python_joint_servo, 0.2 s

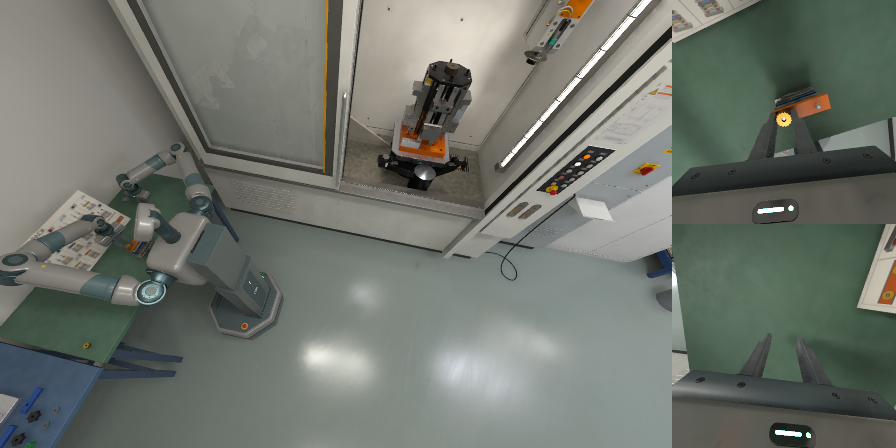R joints 101 53 -105 107 -86 82 -36, 581 -318 78, 0 0 -100, 100 -1 0, 46. L joints 121 10 -119 110 -66 61 73, 504 -15 133, 0 0 -100, -23 -97 -1, 26. Torso joints 685. Base. Camera -731 395 1460, 5 -52 -85, -98 -18 5
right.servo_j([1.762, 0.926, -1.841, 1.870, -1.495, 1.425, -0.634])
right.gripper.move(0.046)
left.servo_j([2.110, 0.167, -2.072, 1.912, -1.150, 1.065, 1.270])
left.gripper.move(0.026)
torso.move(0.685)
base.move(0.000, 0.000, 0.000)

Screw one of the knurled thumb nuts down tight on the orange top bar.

right.servo_j([1.762, 0.926, -1.841, 1.869, -1.495, 1.425, -0.635])
left.servo_j([2.037, 0.199, -1.988, 1.909, -1.210, 1.148, 0.677])
left.gripper.move(0.014)
